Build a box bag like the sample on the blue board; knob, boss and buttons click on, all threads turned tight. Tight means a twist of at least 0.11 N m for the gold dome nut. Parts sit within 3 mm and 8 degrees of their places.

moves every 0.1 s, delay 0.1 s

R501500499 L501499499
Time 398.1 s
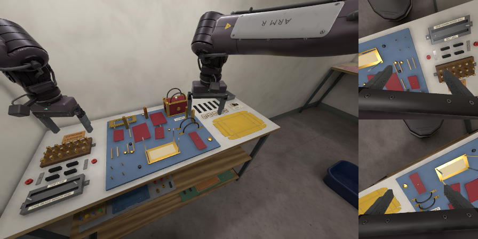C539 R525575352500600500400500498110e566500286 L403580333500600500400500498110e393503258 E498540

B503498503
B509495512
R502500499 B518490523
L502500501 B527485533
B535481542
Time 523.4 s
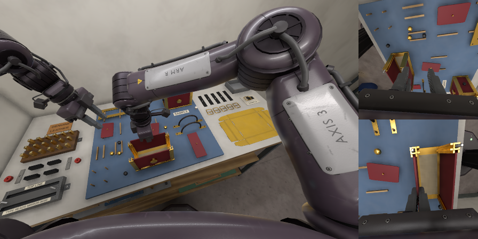C550 R466620322499600500529500404003e534521301 L425594328534594503492500600040e373535258 E500550

R501507499
hold
R501500499500500500514
hold
hold
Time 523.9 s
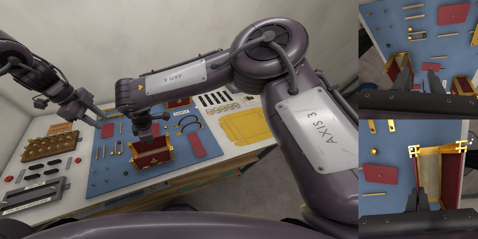C549 R466622322500600500529500404003e533522302 L425594328534594503492500600040e373535258 E500550

hold
hold
hold
hold
hold
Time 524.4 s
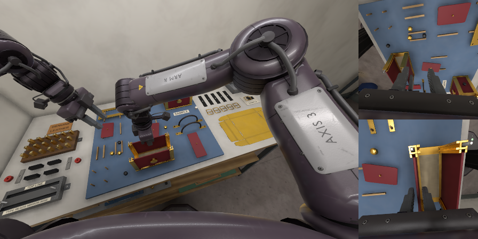C550 R466622322499600499529500404017e533522302 L425594328534594503492500600040e373535258 E500550

R501494498 L502502496500500501485
R501487498 L504506492
R501477499 L507513486
R503470499 L509519480500500501500
R512468499500500501500 L511526474500501502500
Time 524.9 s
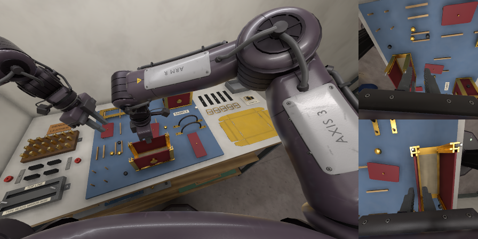C550 R466613322499600500529500404017e535518300 L427600322533594502492500600025e371539255 E500550

R523470500500501501500 L514532469500501503500
R540479501500504503500e542485500 L516535466500501503500
R554489502500506505500e560491501 L517537464500501502500
R560493502500506505500e566497498 L517536465500501502500
R561494501500506505500e565500492 L515533468500501503500
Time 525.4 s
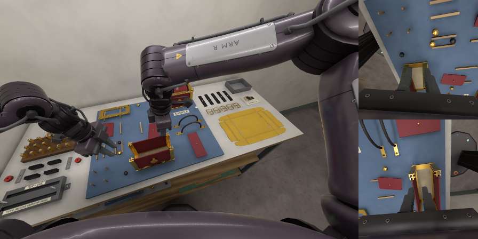C549 R489603323492600500522502402017e563511299 L435620305528596502495500600025e369547247 E500550

R560494501500506505500e564502486 L511528473500501502500
R559493501500507505500e562505480 L508522478500501501500
R559493502499507505500e560508474 L506514485
R559494502499506506500e556511469 L504508490500500501500
R560493502499506505500e552513465
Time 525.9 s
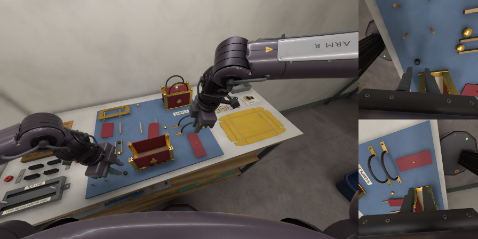C549 R519600324483599501510503401017e592513290 L439631295526596501496500600025e368550244 E500550

R561493501499506505500e546516463 L502500498
R560494501499506505500e540518462
R559493502499507505500e534519463
R558493502499507505500e527520466
R556493502499506505500e521519469
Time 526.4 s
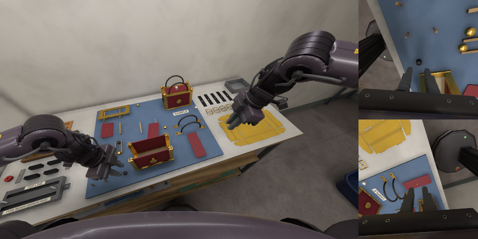C549 R551597326472596503498502400017e617523268 L439631294526597501496500600025e368550245 E500550

R548494502499505504500
R538495501499504503500
R526497501
R515498500499501500500
R507498500500501500500
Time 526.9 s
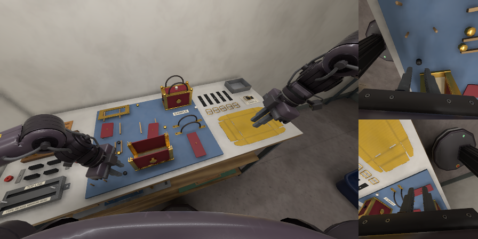C549 R572595326466594503491500400017e625531256 L439631294526597501496500600025e367550245 E500550

hold
hold
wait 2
L499500499
R498500499 L498500500
hold
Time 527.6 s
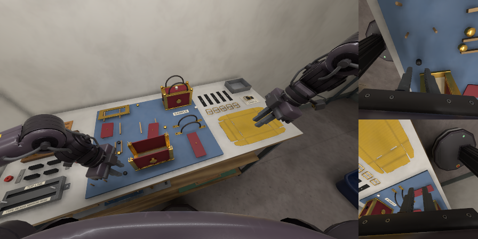C549 R574594327466594503490500400017e625532255 L439631294526597501496500600025e367550245 E500550

L499499499
R500499499
hold
L500500499
L500502499
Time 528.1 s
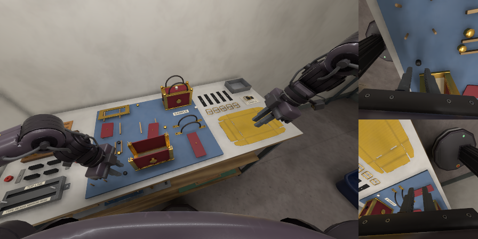C549 R573594327466594503490500400017e625532255 L438631294526597501496500600025e367550244 E500550

L501505499
L503510499
L504514499
L504515499
L504514500
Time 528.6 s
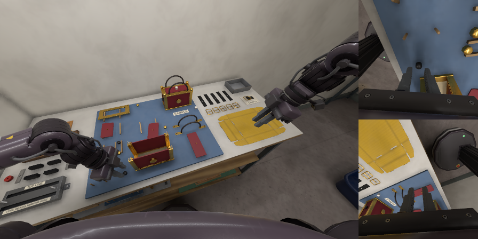C549 R573594327466594503490500400017e625532255 L440637294526597501496500600025e368549247 E500550

L503511499e501502509
L502507499e501503506
Le500501504
hold
hold
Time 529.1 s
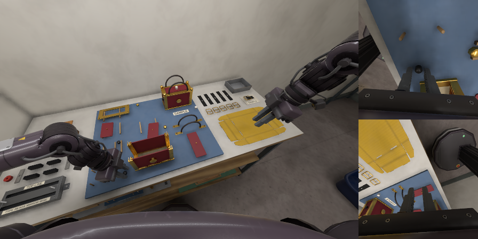C549 R573594327466594504490500400017e625532255 L441641295526597501496500600025e368549250 E500550

R500500499 L499500499500500500475
hold
hold
L500499499
hold
hold
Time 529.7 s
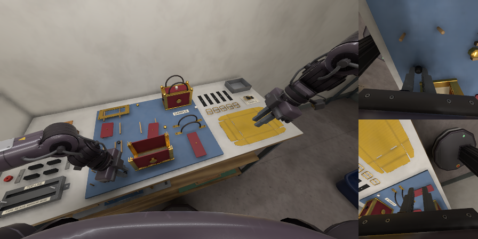C549 R573594327466594503490500400017e625532255 L441641295526597501496500600015e368549250 E500550

hold
hold
L500495499
L500488499
L500479499
L500470499
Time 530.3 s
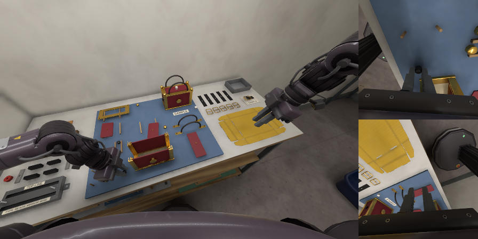C549 R573594327466594503490500400017e625532255 L441636294526597501496500600014e368549248 E500550

L500460499
L500454499
L501454502
L503457507
L507465517500501498500
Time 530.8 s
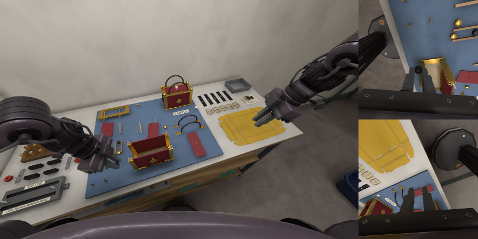C549 R573594327466594503490500400017e625532256 L441614296525597502495499600014e368548246 E500550

L512475528
L517486541500500497500
L520494550501499496500
L521498555502499496500
L522499556503500496500e523484542
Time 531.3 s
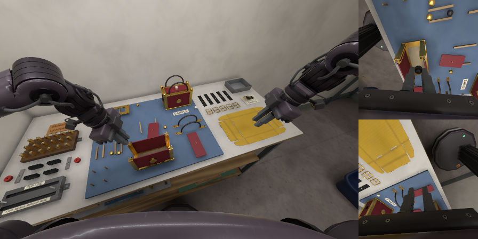C549 R573594327466594503490500400017e625532255 L449605316530595502495500600014e373539263 E500550

L522500555503500496500
L520500553502499496500
L517503546502499497500
L513507537502499498500
L508512524
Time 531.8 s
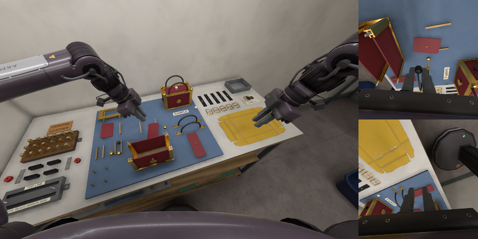C550 R573595326466594503490500400017e625532255 L461606345536593504495497600014e386534283 E500550

L504515512501500499500
L501518504
L500519501
L500520499
L500520499e503505504
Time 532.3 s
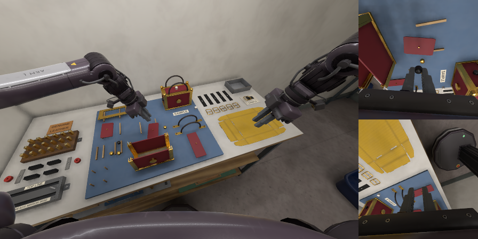C549 R573594326466594504490500400017e625532255 L463617350537593505495497600014e390538289 E500550

L499520499
L500518499
L500519499
L500519499
L500515499
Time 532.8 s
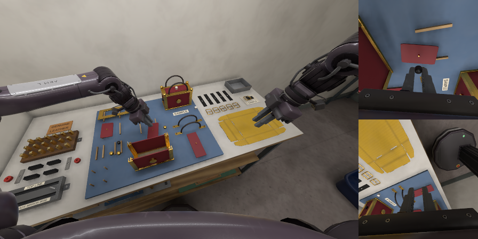C549 R573594326466594503490500400017e625532255 L463628350537593505495497600014e391542291 E500550

L499512499
L499508499
L500504498
L500501499
hold
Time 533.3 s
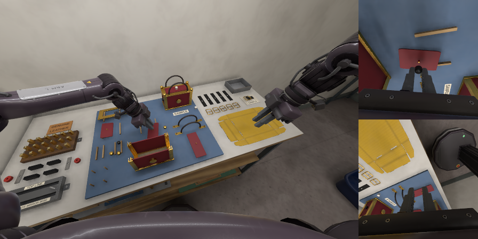C550 R573594326466594503490500400017e625532255 L463632350537593505495497600014e391544291 E500550

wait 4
L499499498
hold
hold
L499499499
hold
hold
L499500499
L499502499
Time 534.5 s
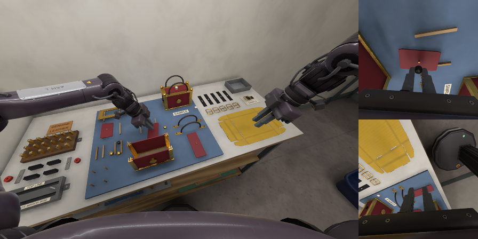C550 R573594326466594503490500400017e625532255 L463632350537593505495497600014e391544291 E500550

L500504499
L500504499500500499500
L500504499
L500505499
L500505500
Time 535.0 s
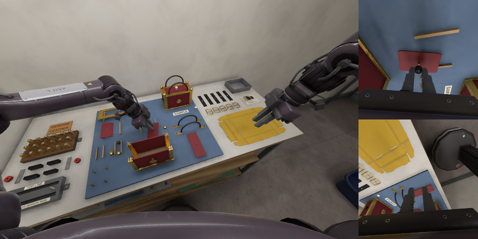C550 R573594326466594503490500400017e625532255 L463634350538592505495497600014e391545292 E500550

L500504500
L500504499
L500505499
L500505499
L500505499
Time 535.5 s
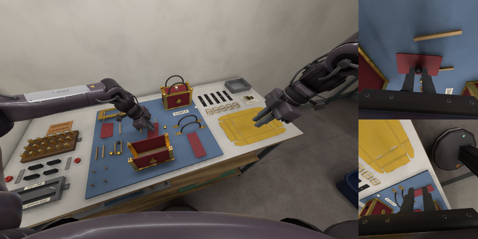C550 R573594326466594503490500400017e625532255 L464637351538592505495497600014e392547292 E500550

L500505499
L500504499
L500506499
L500508499
L500509499500500500500
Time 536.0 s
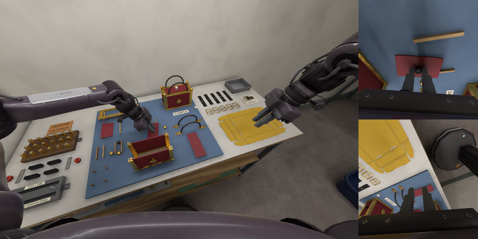C549 R573594327466594504490500400017e625532256 L464639351538592505495496600014e392548293 E500550

L500510499
L499500500500500500500
hold
L500500499
hold
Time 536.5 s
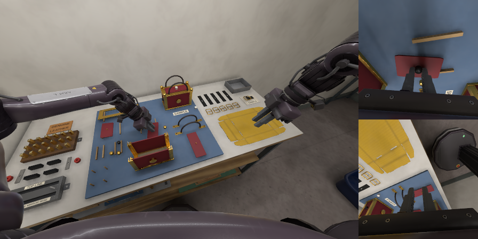C550 R573595327466594503490500400017e625532255 L464639351539592505495496600014e392547292 E500550

hold
hold
hold
R495498500499501501513 L500496498
R490496500497503502500 L500490498
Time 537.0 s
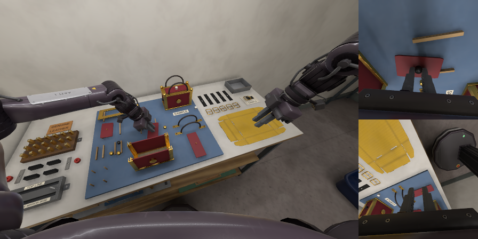C549 R573594326466594504490500400017e625532255 L464639351539592506495496600014e392548292 E500550

R481494501495505503500 L499480499500500500500
R472491503492507504500 L499471499
R463487505489509505500 L500463499
R455484506486511506500 L501457499500501500500
R450483507484513507500e477484533 L504457496503504499500e498482495
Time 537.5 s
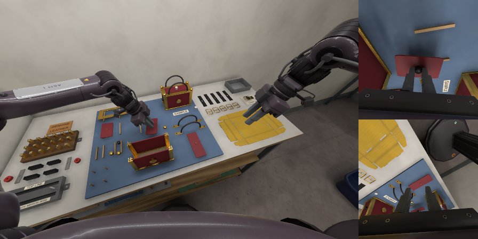C549 R558589329459591494478484404030e618525266 L464624351539592506495496600014e390541290 E500550

R448483507483513507500 L509461492506508498500e496484493
R447481507482513506500 L517466488511513497500e495490492
R448481507481512505500 L524470484515518497500e493493491
R450482507482511505500 L528474481519522497500e493497491
R454484506483510504500 L532477480521524496500e493497491
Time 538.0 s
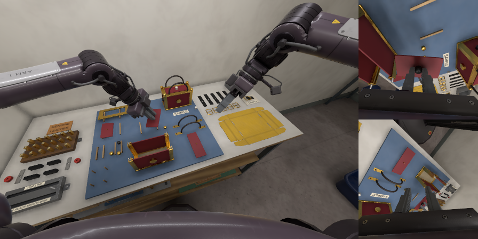C550 R533581333447582477461453421030e608521280 L471606346543589512514480597014e387536285 E500550

R462486505485509503500 L533478478523524497500
R470489504489507502500 L533477478524523498500
R480493502493504501500 L533477479524522499500
R489495500495502501500 L531479480523520500500
R496497500 L526482482520516501500
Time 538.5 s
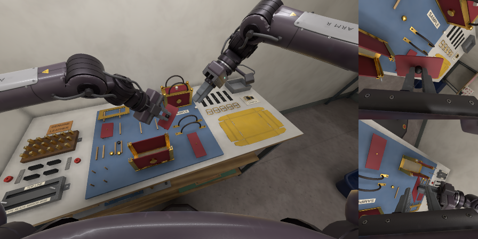C550 R513574336439571465454433442030e596523292 L491592334557577528553439559014e385534281 E500550

L520486486516512501500
R500500498 L514491491511509500500
L508494494506505500500
L503497496503502500500
L501499498
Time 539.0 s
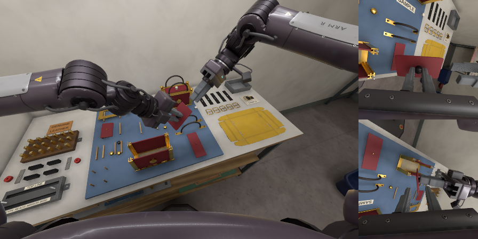C550 R512574337439571465454432443030e595523293 L499587328562571535562429534014e385533282 E500550

hold
hold
hold
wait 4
R499501497500501500500
R496504496
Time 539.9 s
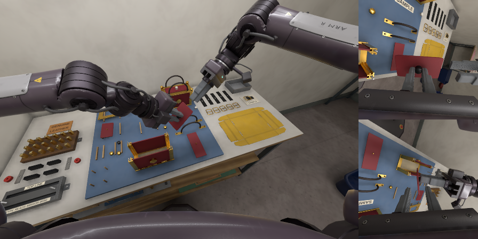C550 R512574336438571465454432444030e596524293 L499587328562570535562429533014e385533282 E500550

R492509494
R488513492499501499500
R486514492
R487513492
R491510494499501500500
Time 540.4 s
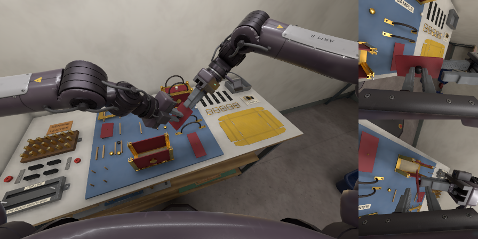C550 R505581333439571465452432445030e596529295 L499587328562570535562429533014e385533282 E500550

R494505496
R498502497
hold
hold
R500499499500500500470
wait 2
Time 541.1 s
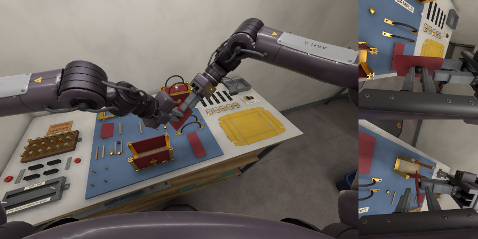C550 R504582333439571465452431446030e596530295 L499587328562570535562429533014e385533282 E500550

hold
hold
hold
hold
hold
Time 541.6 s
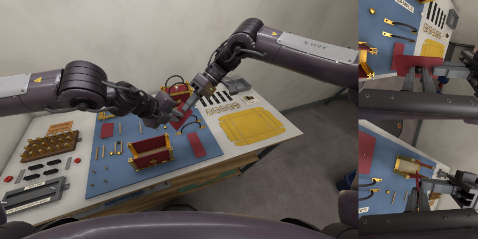C550 R504582333439571465452431446003e596530295 L499587328562570535562429533014e385533282 E500550

hold
hold
L501500499500500501511
hold
L500499499
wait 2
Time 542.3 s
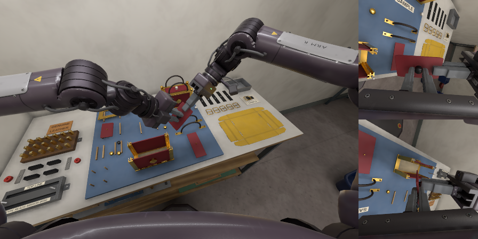C550 R504582333439571465452431446003e596530295 L499587328562571535562429533024e385532282 E500550

hold
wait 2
L497496497
L493492495
L485487492499499499500e490498484
R500500498501500500500 L477485491496497499500e486498478
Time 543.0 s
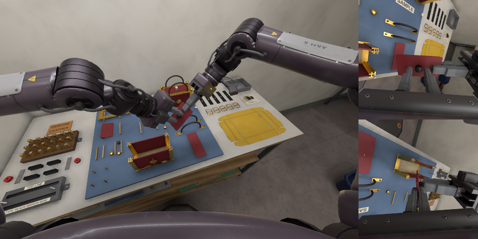C550 R504582333439571465452431446003e596530295 L498585327561571535563430533025e384532280 E500550

R499500497503498500500 L465492494489492500500
R498500497506494501500 L455502498483487500500
R497500497511489501500 L449508500479483500500
R495501496515484502500 L446510501478481500500
R494501494519479502500 L445511501478480501500
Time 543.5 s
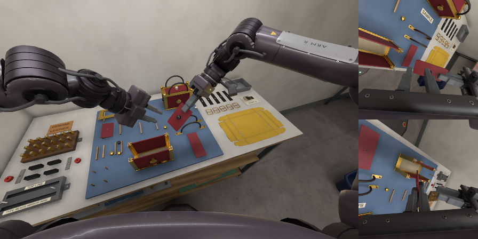C550 R503583332442574467460439432003e595528295 L474584326555579527550443565025e373537263 E500550

R494501492522475502500e489480498 L445511501478480502500
R493501492523473502500 L445511501479479504500e498500493
R493501493523472501500 L445511501479478505500
R494501493521471500500 L448510502481479505500
R494501493520470500500 L451510502483480505500e502496503
